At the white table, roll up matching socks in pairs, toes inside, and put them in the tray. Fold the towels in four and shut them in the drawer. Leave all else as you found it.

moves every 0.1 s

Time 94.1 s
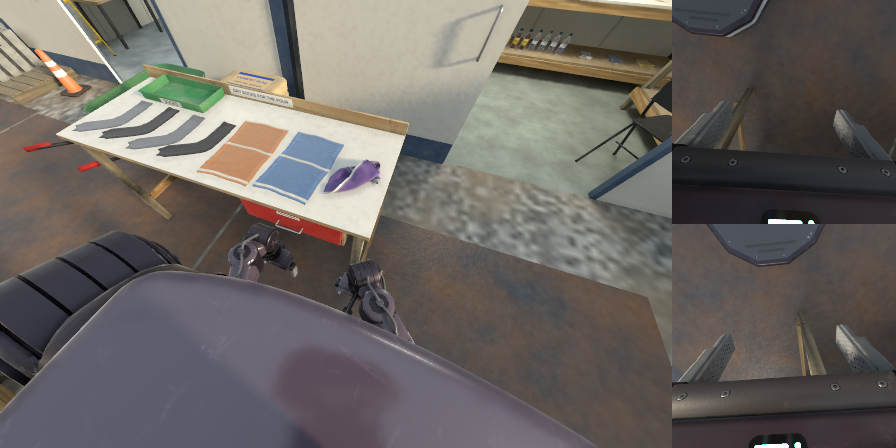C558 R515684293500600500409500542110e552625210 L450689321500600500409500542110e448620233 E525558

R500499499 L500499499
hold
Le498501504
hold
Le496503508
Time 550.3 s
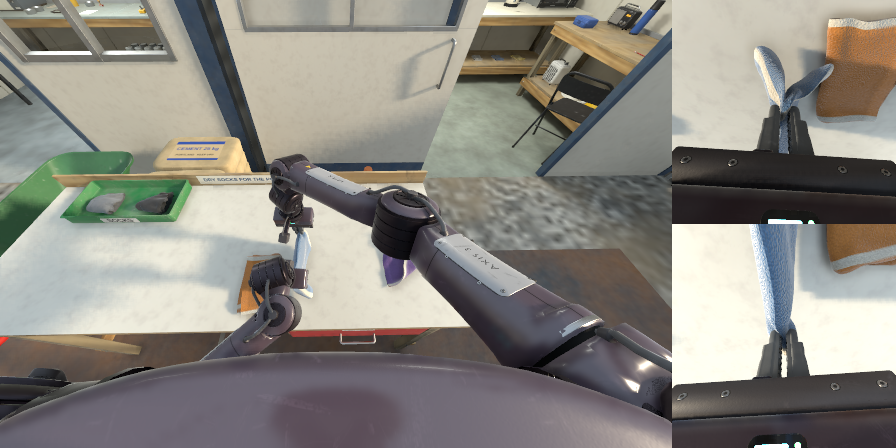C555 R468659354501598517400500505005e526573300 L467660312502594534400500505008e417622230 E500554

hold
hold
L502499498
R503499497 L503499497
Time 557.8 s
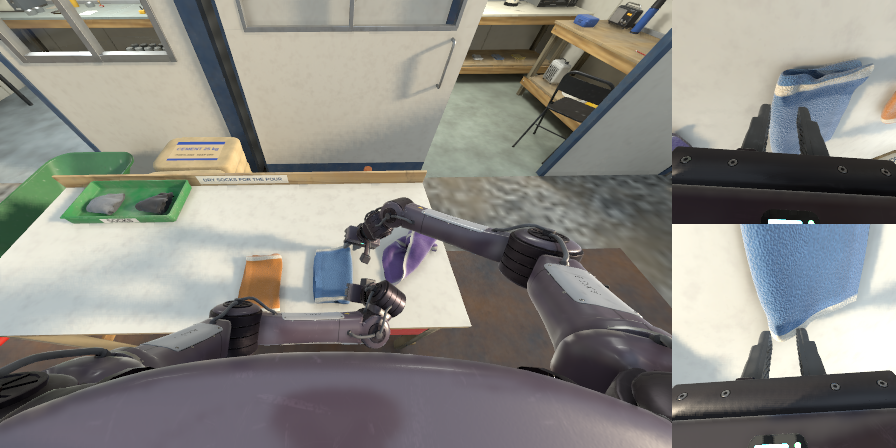C555 R511681351467592519406466505026e585588291 L511681309469588536406465506027e448617270 E500554

R501477497499500490500 L497478500499500489500
R505476494500500489500 L490480501499502490500
R513477490500500490500 L483482503498503491500
R524478484499500492500e514485500 L479485504498504492500
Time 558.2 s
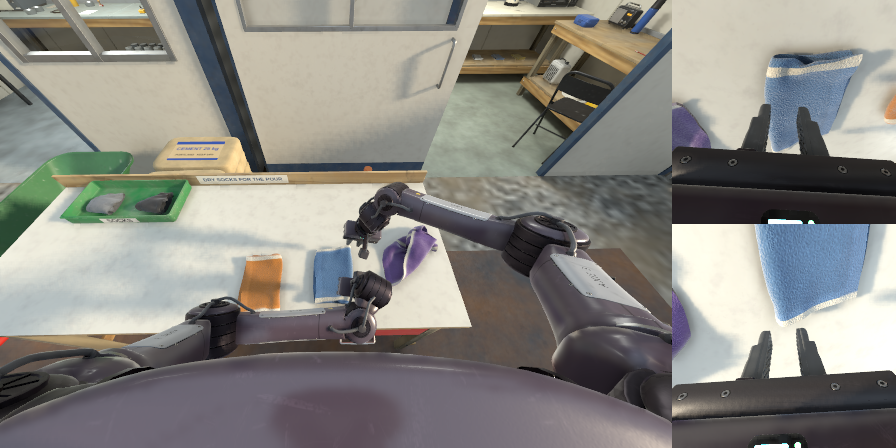C555 R514672349480596519402479505026e586583294 L509673310482592534403478508027e437618268 E500554

R531479481499500493500 L476487505497506494500
R534479480500500494500 L474488505497507495500
R534480479500500494500 L473489506497507495500
R534479479499500494500 L472489506497506495500
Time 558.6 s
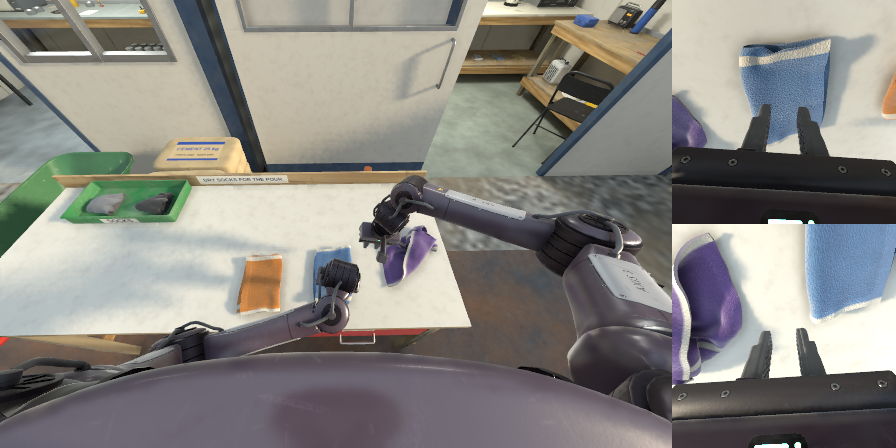C555 R529662341491598519401490505026e597577290 L497667313496595530402490519027e426621255 E500554

R533480480499500494500 L472489506497506495500
R532481481499500494500 L473490506498506496500
R530482482500500495500e518485489 L475491506498506496500
R522486486500500496500e514484493 L481492505498504497500
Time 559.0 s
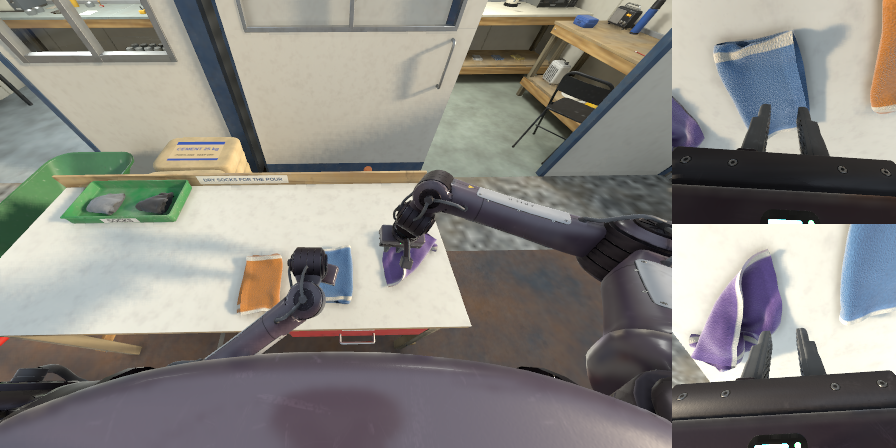C555 R543654333499598518400498505026e606571284 L485663316506596526404498529027e427625239 E500554

R514492490e506485498 L488495502499503498500
R506496496499500499500 L494497501
L497499500500500500500
hold
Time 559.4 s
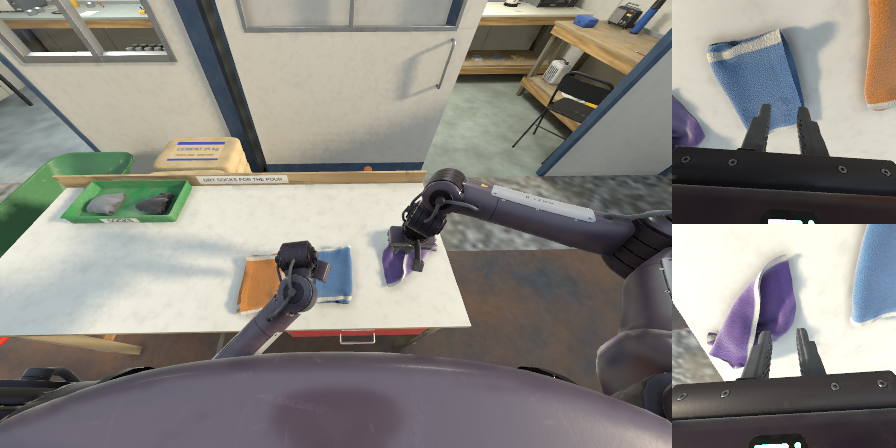C555 R547652331501598517400500505026e609567283 L482661317508597524405500531027e429625235 E500554

hold
B500499500
R499499498 B500494500
B500484500
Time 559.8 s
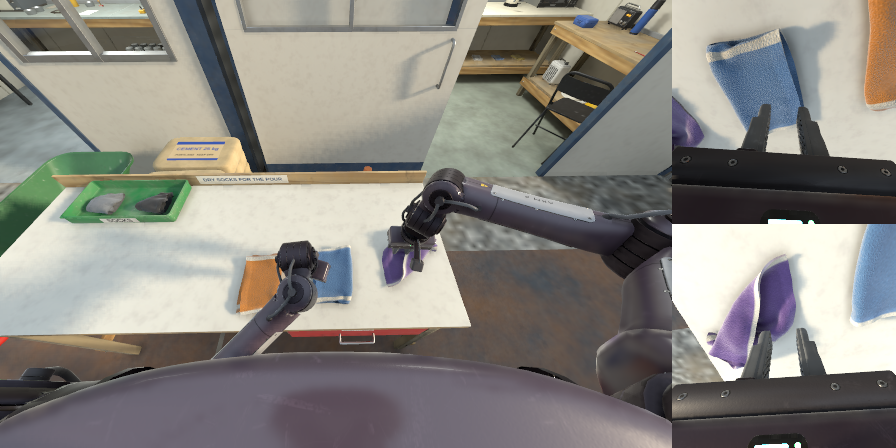C555 R548651330501598517400500505026e609567283 L482662317508597524405500531027e430625235 E500554

B501473500
B501463500
B501455500
B501449500
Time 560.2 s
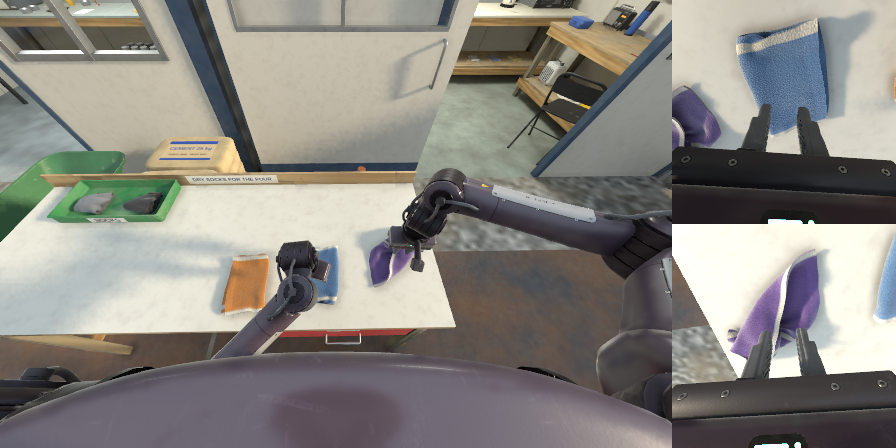C555 R548652330501599517400500505026e610567283 L483662317508597524405500531027e430625235 E500554

B501446499
B500445499
B500447500
B501451500
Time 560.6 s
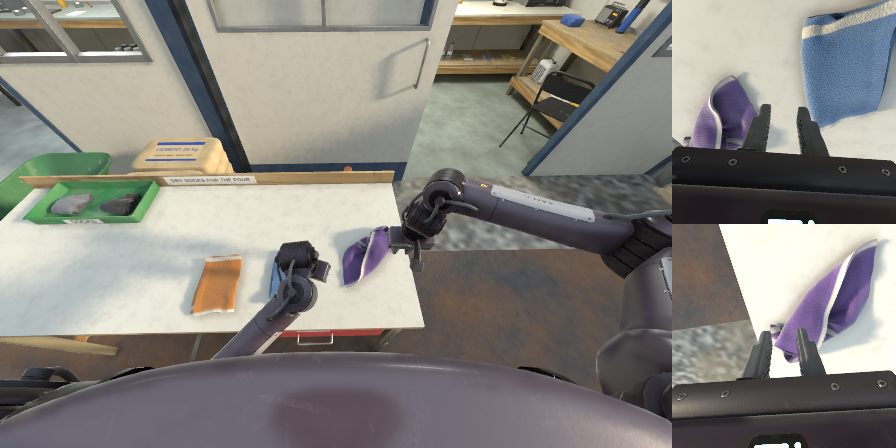C555 R547652330501599517400500505026e608567283 L482662317508597524405500531027e428625235 E500554

B501457500
B501465500
B501475500
B500486500
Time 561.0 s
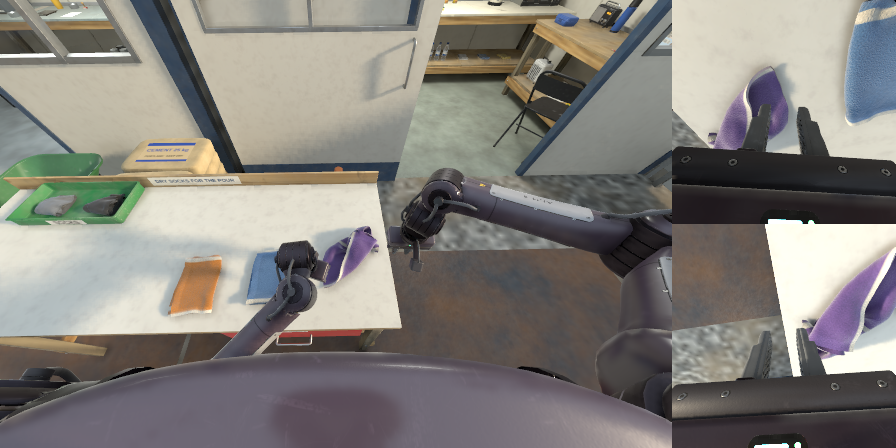C555 R546652330501599517400500505026e606567283 L481661317508597524405500531027e427625235 E500554

hold
hold
hold
hold
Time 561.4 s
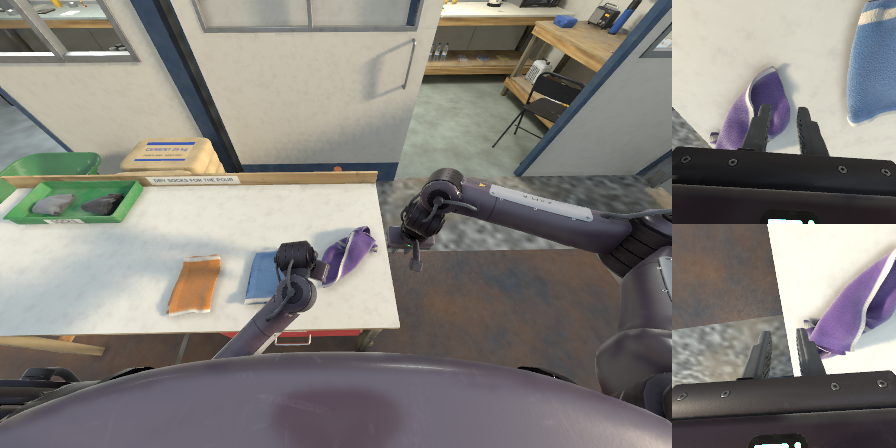C555 R547651330501598517400500505026e609567284 L482661317508597524405500531027e430625235 E500554

hold
hold
hold
hold
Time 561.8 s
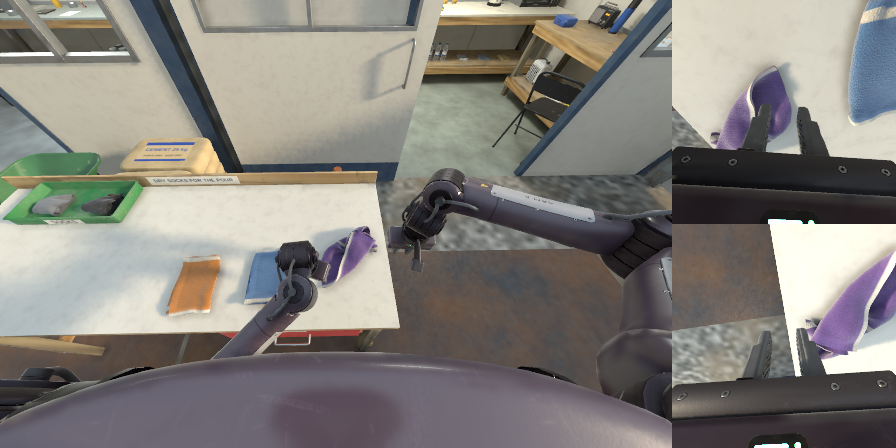C555 R547652330501599517400500505026e608567283 L482662317508597524405500531027e429625235 E500554

hold
hold
Le503500494
Le503500489
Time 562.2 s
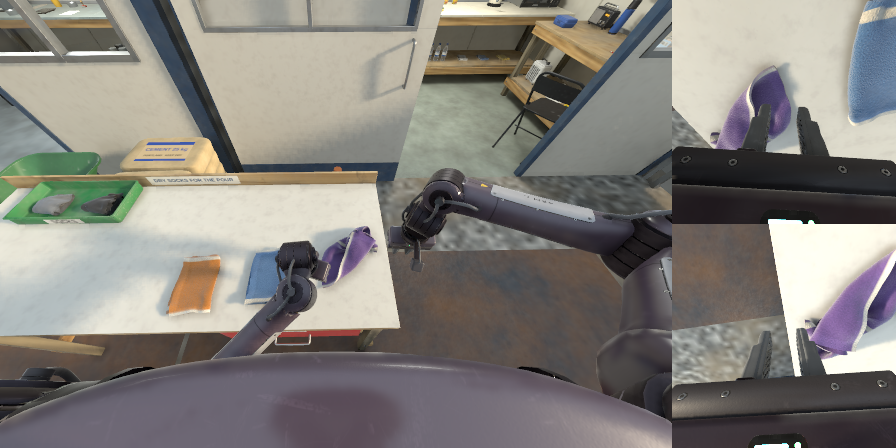C555 R547652330501598517400500505026e609567283 L482662317508597524405500531027e429625234 E500554

Le504501488
Le505501490
Le506500491
hold
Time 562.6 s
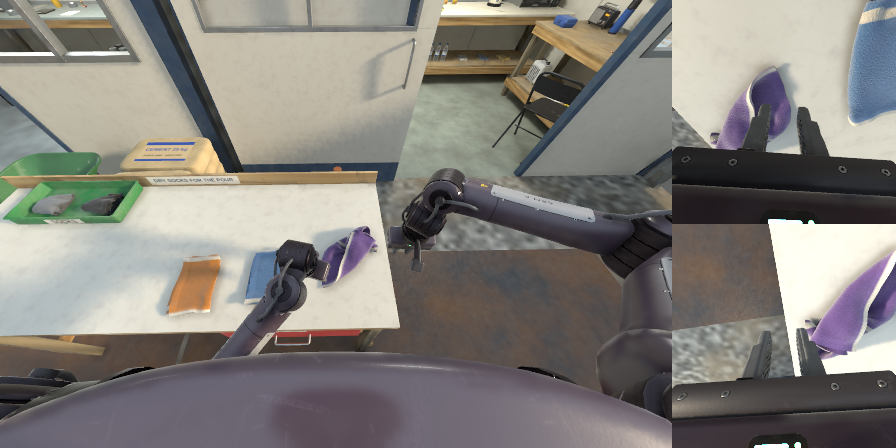C555 R547652330501598517400500505026e609567283 L482661317508597524405500531027e430625230 E500554

Le507501494
hold
Le509501495
hold
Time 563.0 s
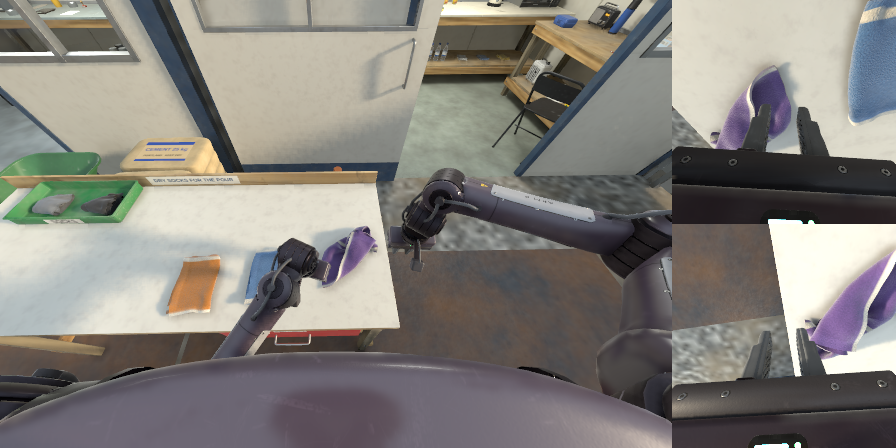C555 R547651330501599517400500505026e609567283 L482661317508597524405500531027e432625227 E500554

Le510500498
Le512501500
hold
Le512501503
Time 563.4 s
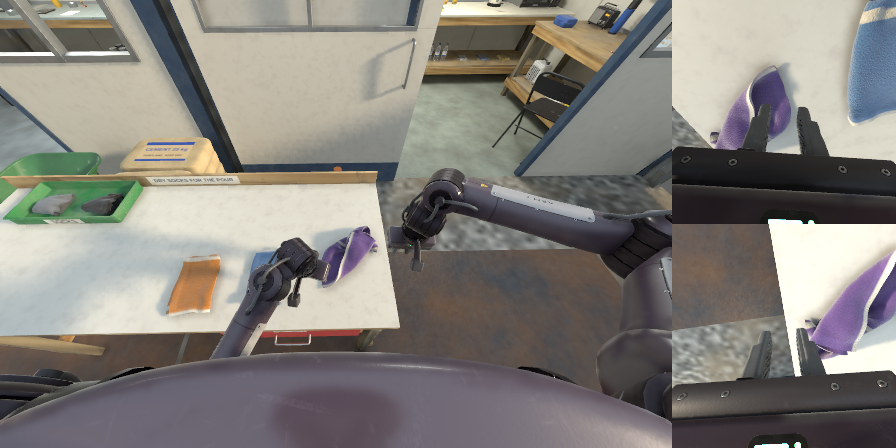C555 R547652330501599517400500505026e609567283 L482661317508597524405500531027e435625226 E500554

Le515501505
Le514501506
R499500499500500500504 L500500499500501500503e512501507
R499500498 L499499501500502500500e509501506
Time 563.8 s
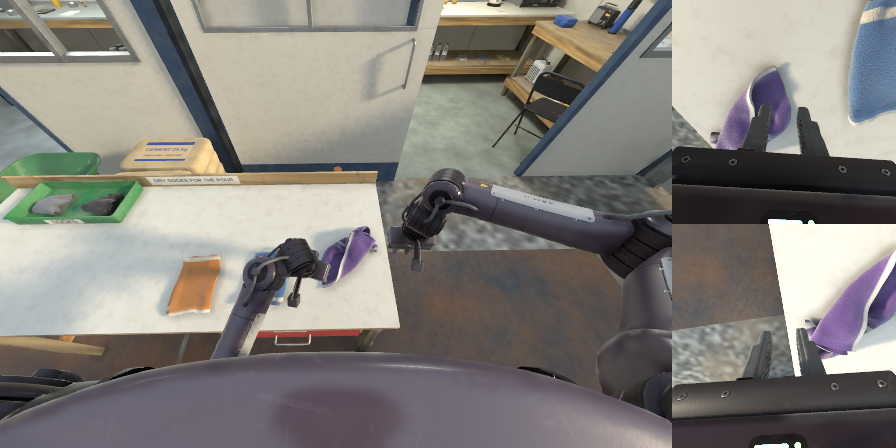C555 R547652330501599517400500505026e608567283 L482662317508597525405500531027e440626228 E500554

R498500497 L498499503501504501500e505501505
R497502496501499500500 L499499505502507501500
R496503494502498500500 L498499508502510501500
R496504493502498500500 L497498511503513502500
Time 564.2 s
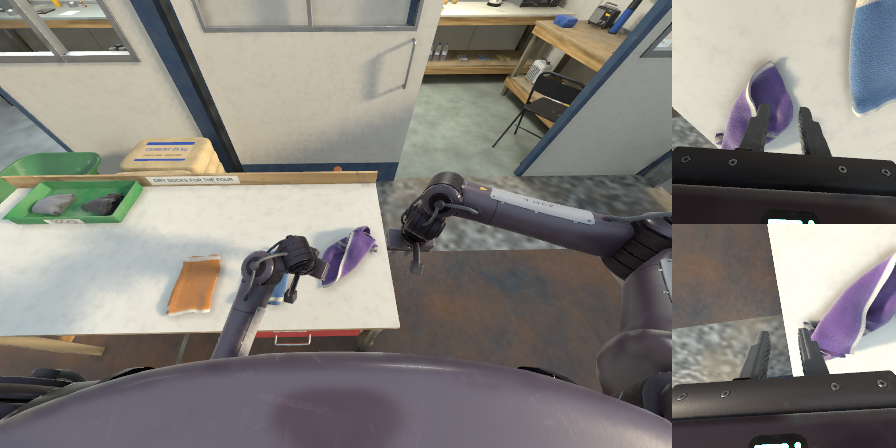C555 R546653329501598519400500504030e609568283 L482661320509596526409498541030e442626230 E500554

R495505492501498500500 L497498513504515503500
R494506492502498500500 L497498514504515503500
R494506492502498500500 L497499514504515502500
R495505491502498500500 L497499514504516502500
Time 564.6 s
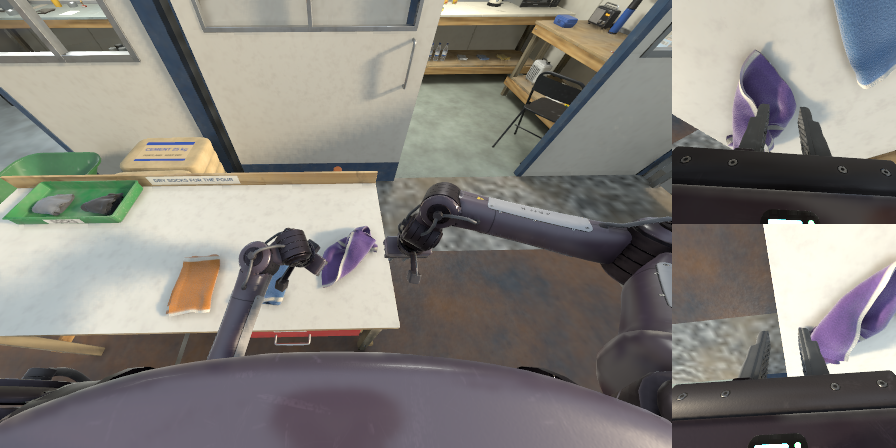C555 R544655326500598521400500501030e609569282 L481661326512595529421491560030e441626235 E500554

R495505491502498500500 L497498514504516502500
R495506492502498500500 L497497513504516502500
R494506492502498500500 L498498513504516503500
R494505492502498500500 L497498514504515503500
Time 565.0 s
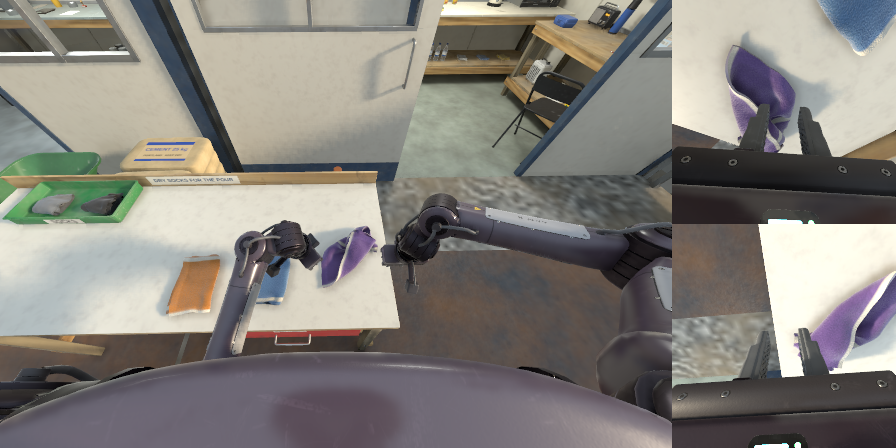C555 R542658323499597524400500498030e609571281 L480660333515594531438484577030e441626241 E500554

R494505492501497500500 L497498514504515502500
R495506492501497500500 L497498514504516502500e492496520
R495506492502498500500 L497498513504516503500e489495521
R495505492502498500500 L497498513504515503500
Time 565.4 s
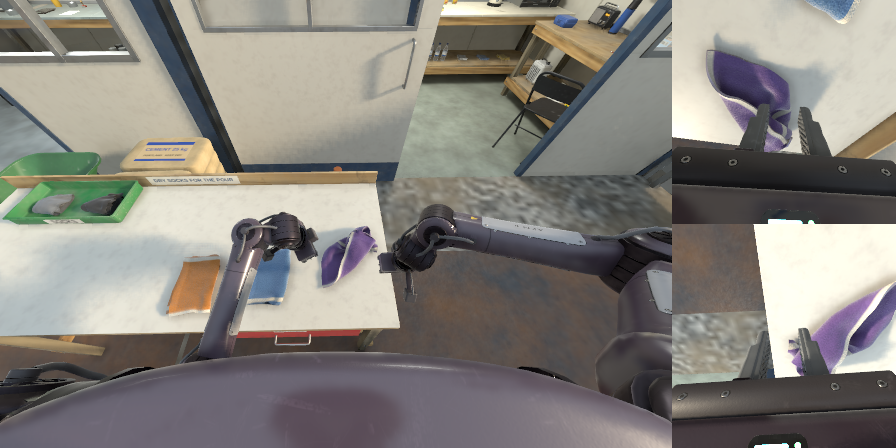C555 R540661320498597526400500494030e610573280 L479660339519593532459477589030e438625249 E500554

R494505491502498500500 L497498513504515502500
R494505491502498500500 L498498513504516502500
R494506492502498500500 L498498513504516502500
R494506492502498500500 L497498513504516502500
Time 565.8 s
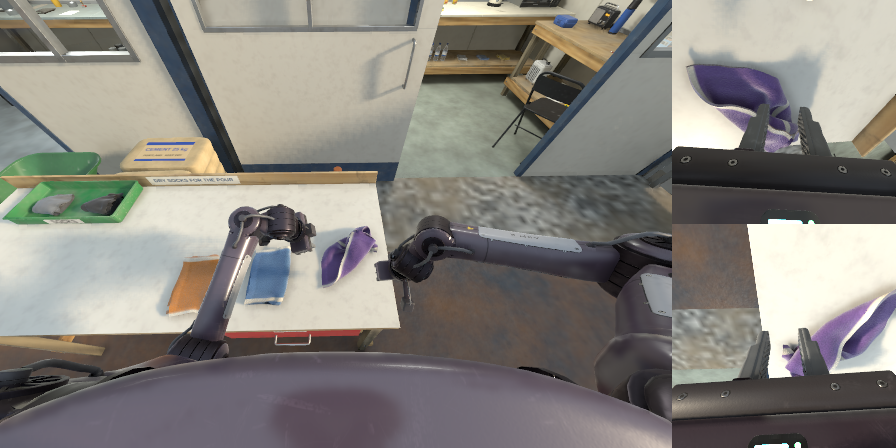C555 R538664316497596529400500491030e609574279 L478659346524591533483471594030e433622256 E500554

R494505492502499500500 L498498513504515502500
R493505494502500500500 L500498511504515502500
R491505495502502500500 L502499509505515501500e485492513
R488504497502505501500 L503501506506515500500e484494507
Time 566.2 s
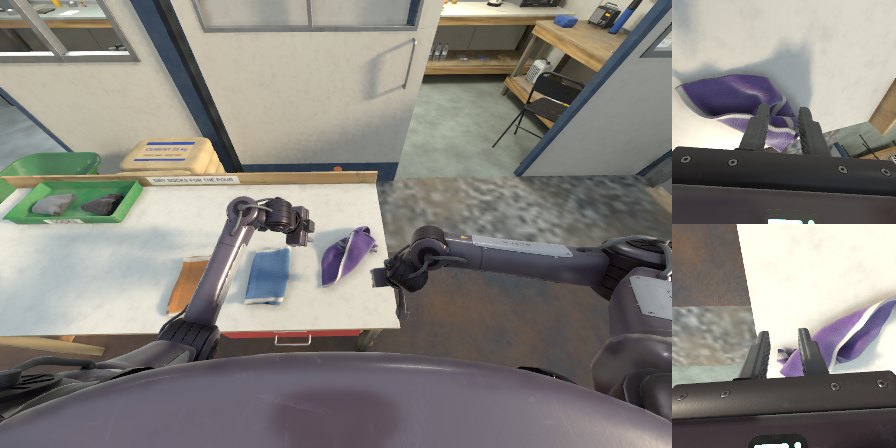C555 R535667314498595531400500491030e608577279 L479659351529590532506465593030e427619262 E500554

R486503499502508501500 L505502504506515498500
R485503500503509501500 L507502502506515498500
R484504500503509501500e482510512 L507502502507515498500
R485504500502510501500 L508502502507515497500
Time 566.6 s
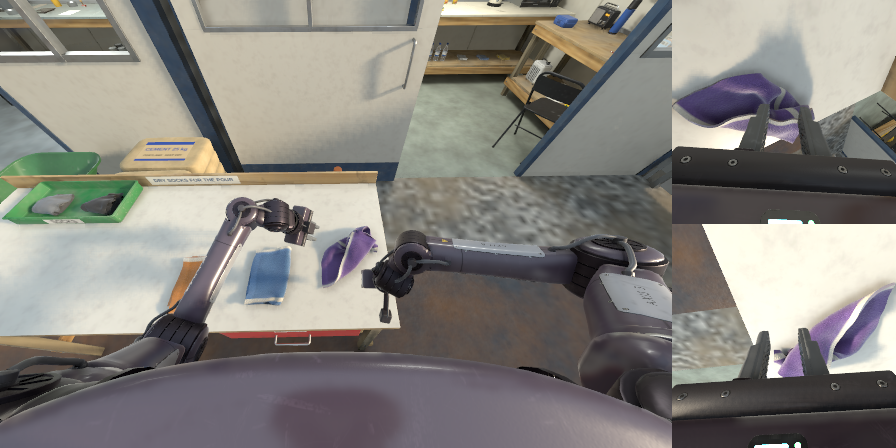C555 R529668314500594535400499504030e602582283 L482660353539586533526456586030e423618263 E500554

R485503501502510501500 L508502501507515497500
R484503501503510501500 L508502502507515498500
R484503500503510501500 L508502501506515498500
R485503500502510501500e480520500 L508502501506515498500
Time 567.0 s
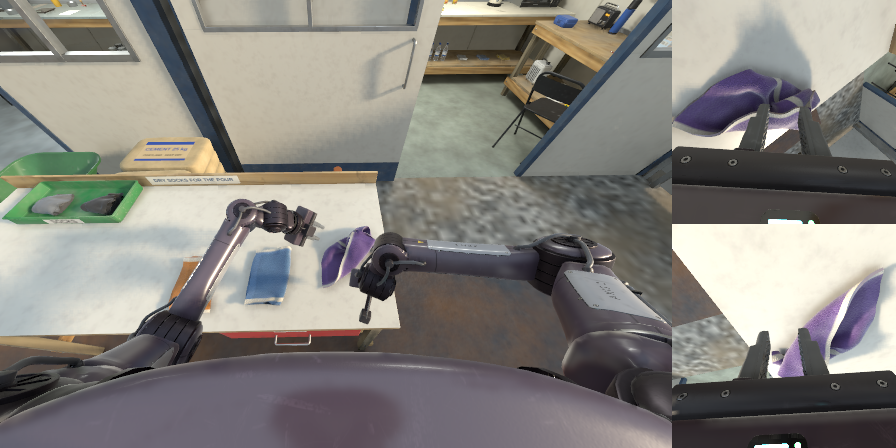C555 R522670315504592538402497519030e593588287 L485661354549581531543447573030e420616264 E500554

R485503500502510501500e481534486 L508502501507515498500
R485503500503510501500e480543474 L508502501507514497500
R486503499503510501500e478541471 L508502500506514497500
R486503500503510501500e476534474 L508502500506515498500
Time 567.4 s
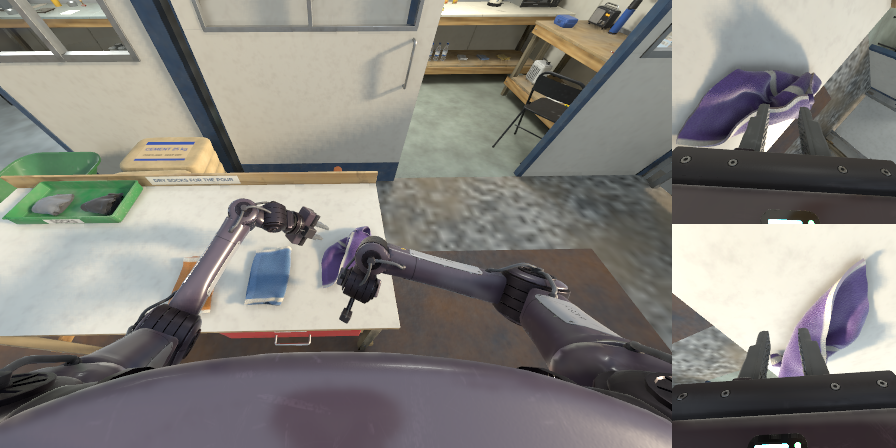C555 R515672315509591540406494534030e584604278 L489663355559576526555438556030e420615267 E500554

R485503500503510501500e475527478 L508502501507515498500
R485503500502510501500e476521482 L508503501507515498500
R485503500502510501500e479516485 L508502501506515498500
R485503500503509501500e482511489 L508502500506515498500
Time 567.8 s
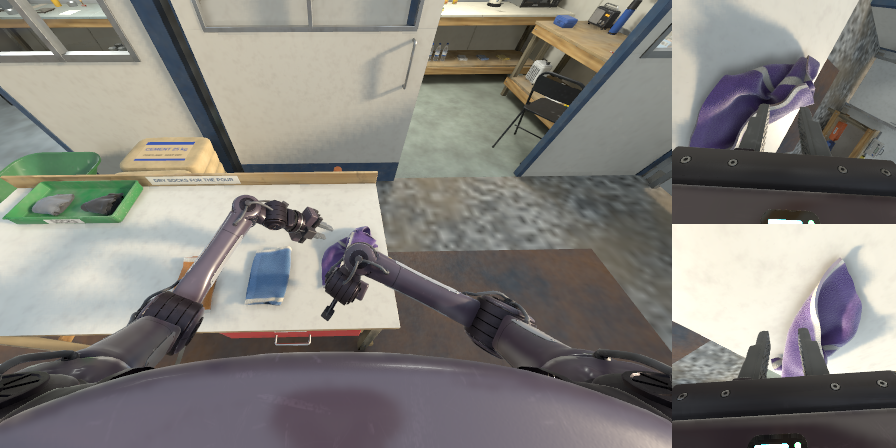C555 R509674316514590541413492548030e573615268 L493664356566572519564432535030e421612272 E500554

R486502499503509501500e485507494 L508502499507515498500
R486502500503510501500e487504498 L507502500507515498500
R485502500503510501500e488501502 L507502500506515498500
R485503500503510501500e488500504 L508503500506515498500
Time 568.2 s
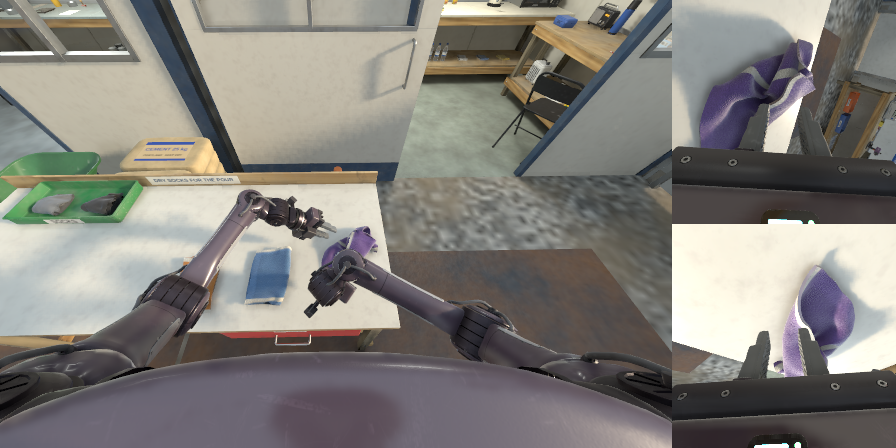C555 R502675316519589542421489560030e567618266 L496666356572568510567427513030e423608279 E500554

R486503500503510501500e489500505 L508503500506515498500
R486503500503509501500e489500505 L508502500506514498500
R486503500502509502500e488499505 L507502499506514498500
R488502500502508501500e488499505 L506502499506513498500
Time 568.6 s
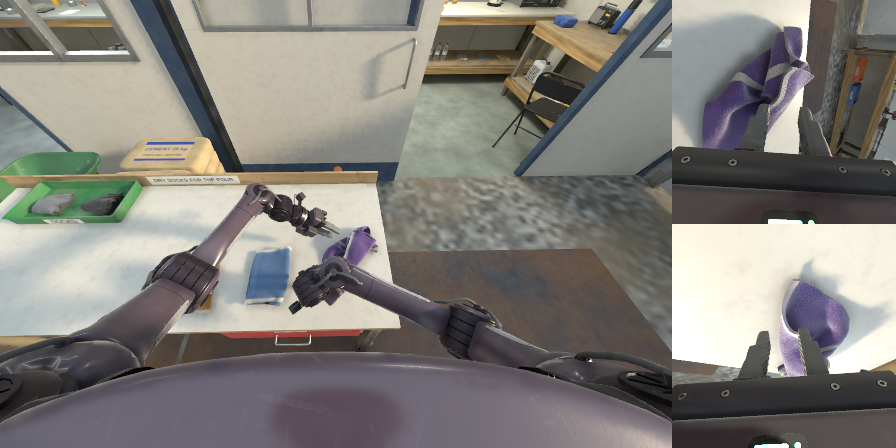C555 R496677317524588542431485571030e562618267 L499668357576565499565425491030e429601288 E500554

R490501499502507501500 L505501499505511498500
R493501499502505501500 L504500498503507499500
R496501499501503501500 L503499498502504500500
hold
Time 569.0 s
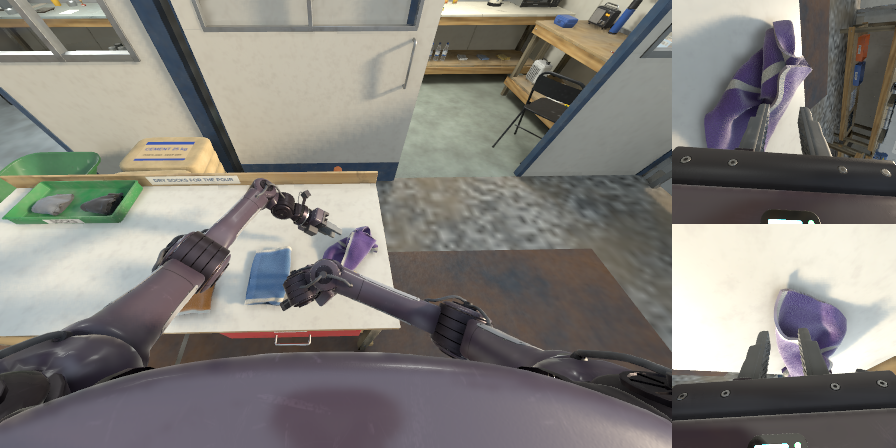C555 R492678317527587542437483576030e558618268 L501668357577564494562424479030e435595294 E500554

L501498498501501500500
R500499499
hold
L500499497
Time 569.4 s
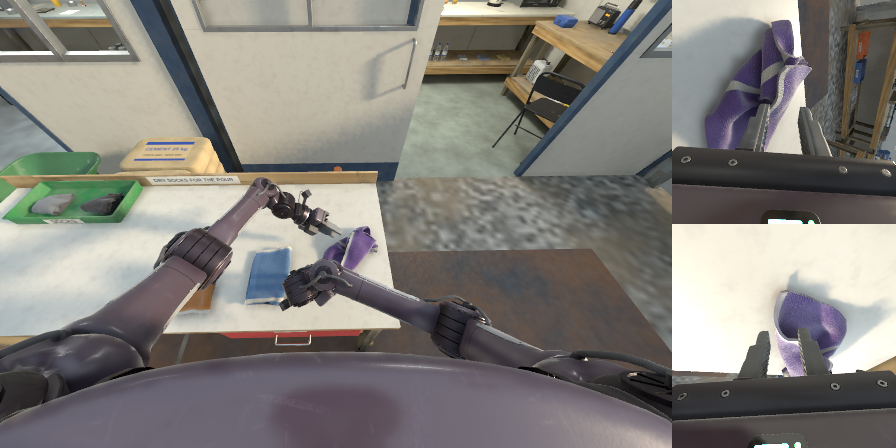C555 R492678317527587541437483576030e558618268 L501668357577564493561424478030e435594295 E500554

hold
R501500499 L501498496
R502500499 L502498495
hold
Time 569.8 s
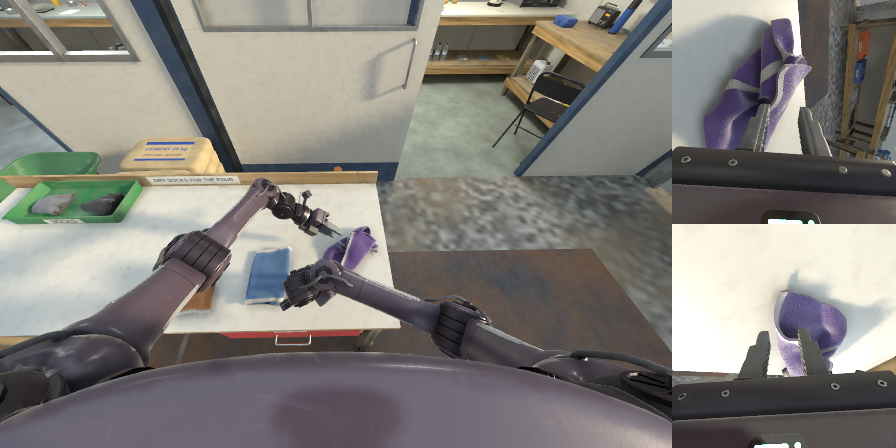C555 R492678317527587542437483576030e558618268 L501668357577564493561424478030e435595294 E500554

hold
hold
R503503501 L505502498
R505507502 L511507498
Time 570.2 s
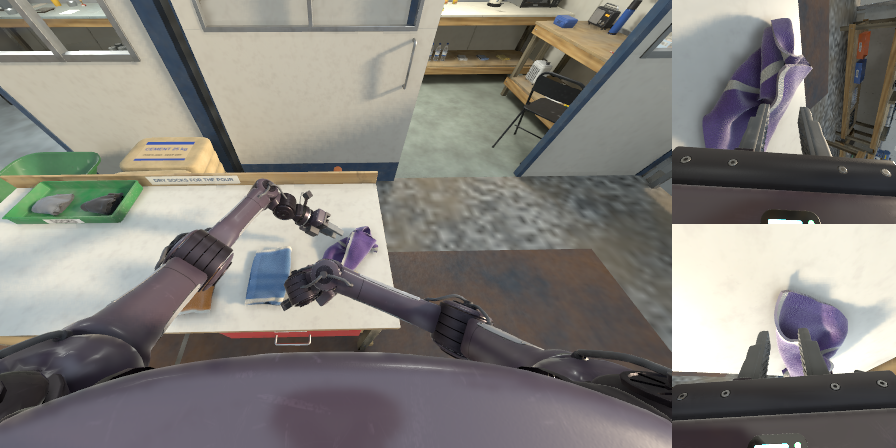C555 R493679317527587541437483576030e559617268 L502670357577564493561424478030e436595295 E500554

R506509503e506497505 L515510497
R506510504e507497505 L516510497500500501500
R505510503e505497505 L514510498500499501500
R506510503e503496505 L512508500
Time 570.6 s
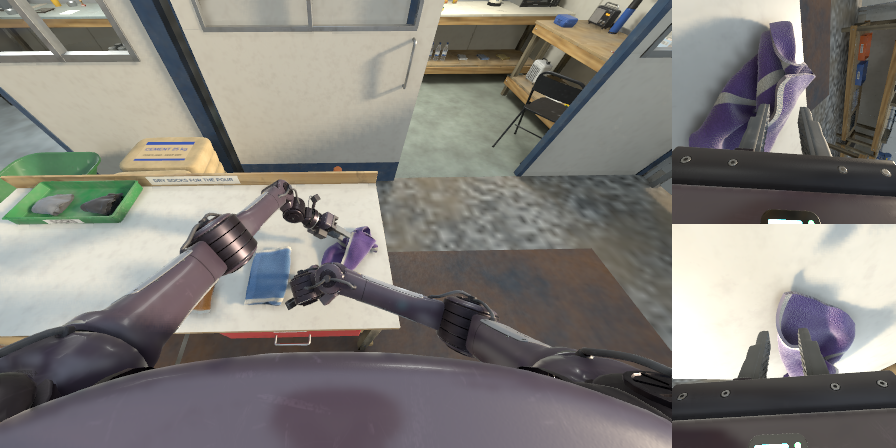C555 R495684319527587541437483576030e560616270 L508675357576564494562425479030e447588299 E500554

R504511504e502496505 L512510495
R503510504501501500500e501497505 L511508495
R503509504e501498504 L510507495
R503508504 L509507496
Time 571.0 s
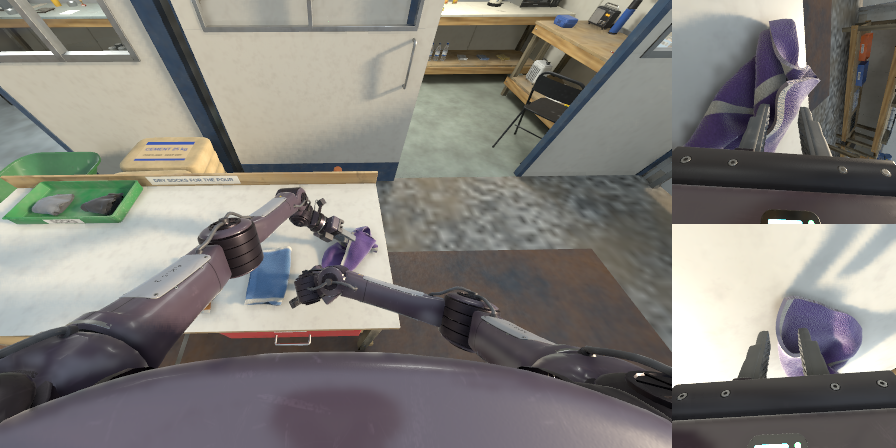C555 R497689321527587542438483577030e562615272 L513679357576564494562424479030e452589298 E500554

R503508504 L510506496
R503507502 L508505496
R502505501 L505503496
L503501496
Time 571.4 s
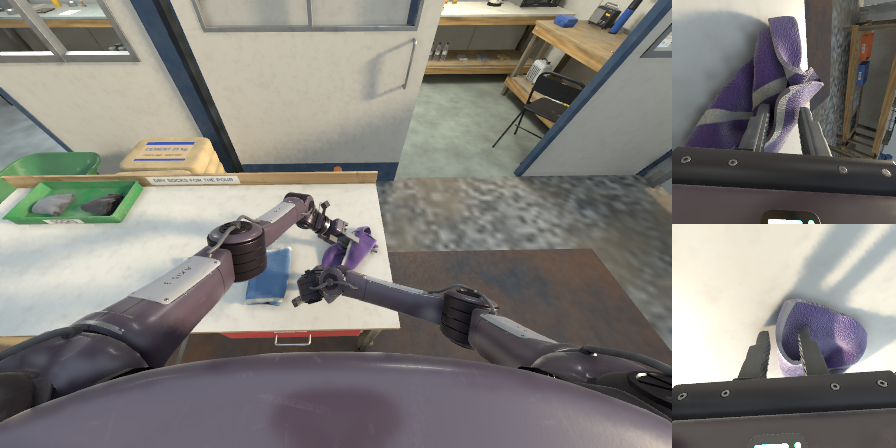C555 R498692323527587542438482577030e562615273 L516682356576564494562424479030e454590297 E500554

R500500500 L501499497500500500497
hold
R500500499 L500498497501500500490
L500498497501500500497
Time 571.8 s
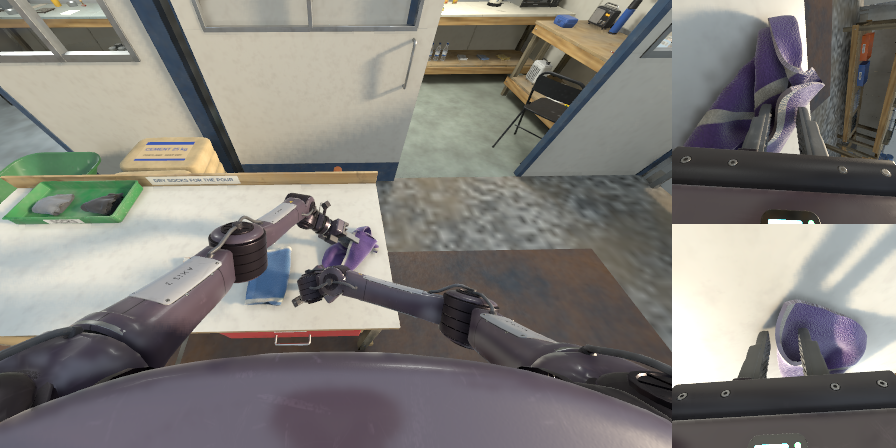C555 R498692323527587542438482577030e562614273 L517682356576564494562425478021e455590297 E500554

L499498497500500500504
R500499499 L499498497
hold
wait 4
L499497497
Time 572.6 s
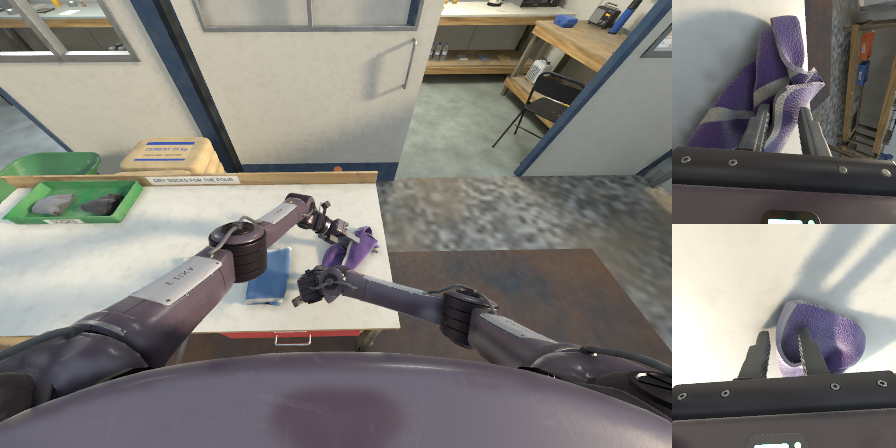C555 R497692323527587542438482577030e562614273 L517682356576564494562424478030e455590297 E500554

hold
hold
R501501499500500500491 L500499497500500500491e496501500
R501502498e502502497
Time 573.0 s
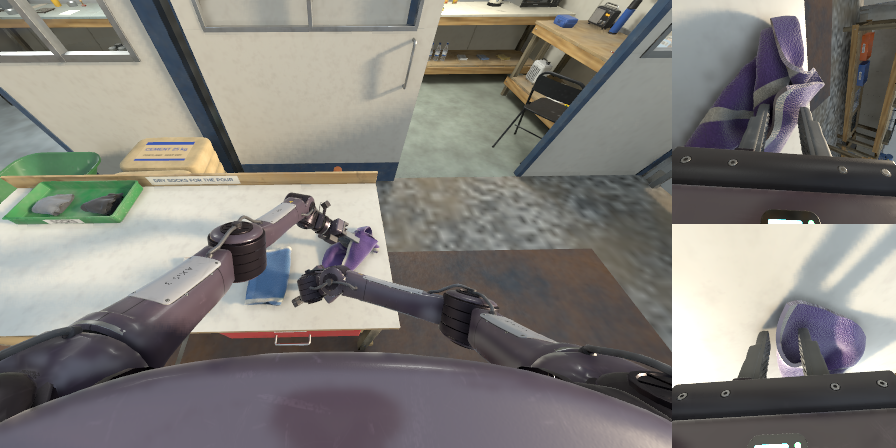C555 R498692323527587542438482577030e562614273 L517682357576564494562424479030e454590297 E500554

L499499496
R500501498
hold
hold
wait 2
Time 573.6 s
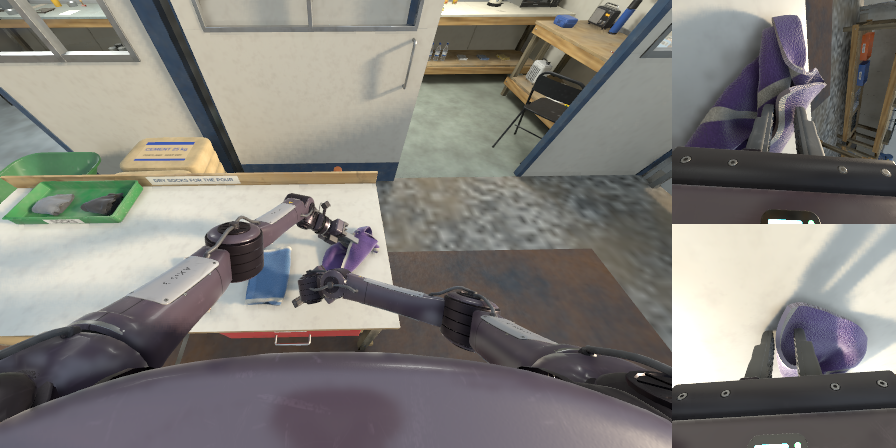C555 R498693323527587542438483577021e562615272 L516682356576564494562424478021e453591297 E500554

R501501498500500501492 L500499498500500500490
L500501498500500500490
L500500498500500500490e500501500
Le497500500
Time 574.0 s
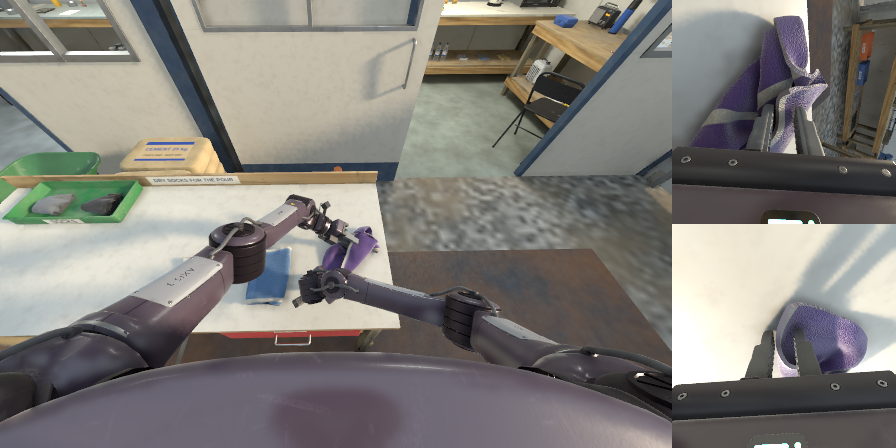C555 R498692323526587542438482577021e563615272 L517683357576564493562424479021e454591297 E500554

R501501498
R501501499
hold
hold
hold
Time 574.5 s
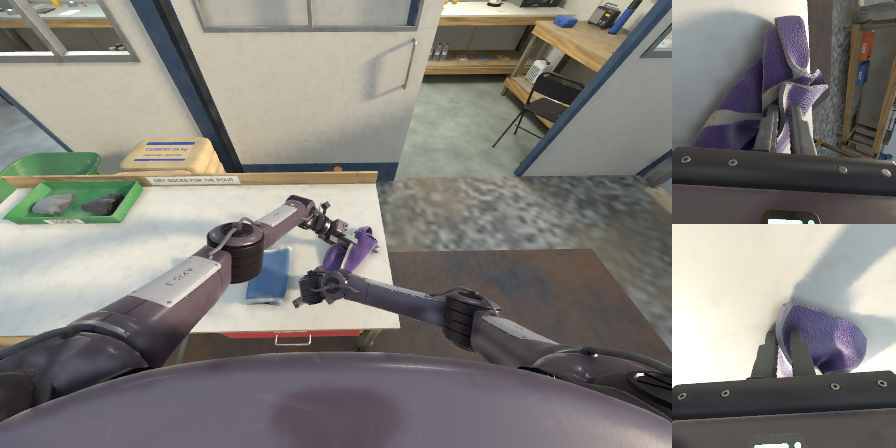C555 R498693322526587542438482577013e563615272 L516683357576564493562424479011e453591297 E500554

R501501499500500499494 L500498497501500501494
R501501499500500499494 L500497497501500501494
R501501499500500499494 L500497497501500500494
hold
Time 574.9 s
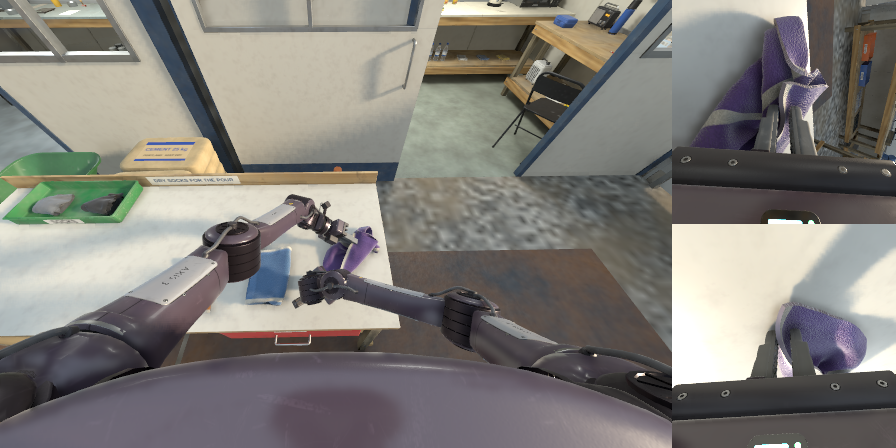C555 R498693322528587542438483577008e562615272 L517683357576565494562425478006e452591297 E500554

hold
R502501499500500500495
hold
hold
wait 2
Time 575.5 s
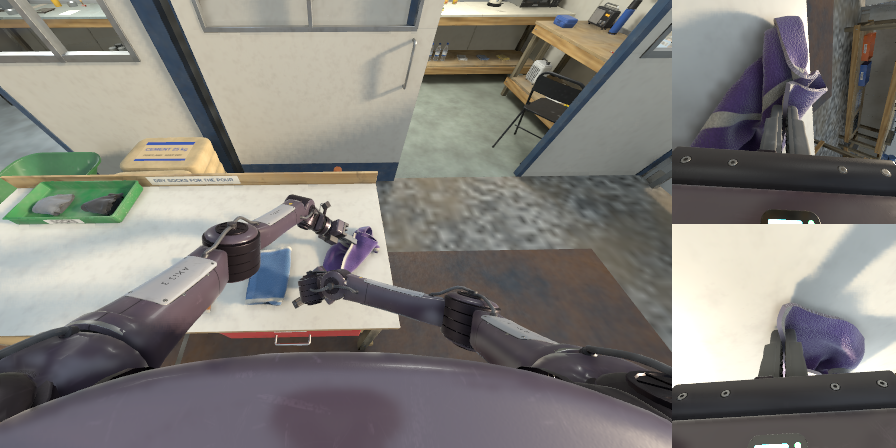C555 R498693322527586542438482577003e562615272 L517683357576565494562425478003e452591297 E500554

Re501503496
hold
Re502505492
hold
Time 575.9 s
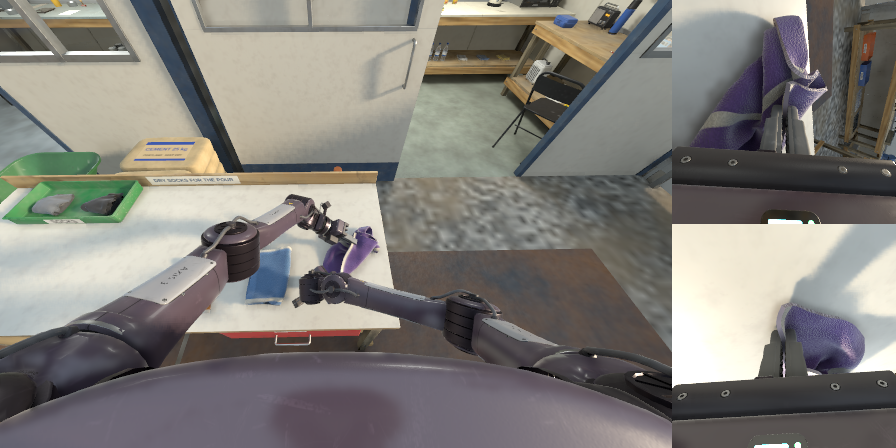C555 R498693323527587542438482577003e563616270 L517683357576565494562425478003e451591297 E500554

Re499504492
hold
Re496505492
Re494506490
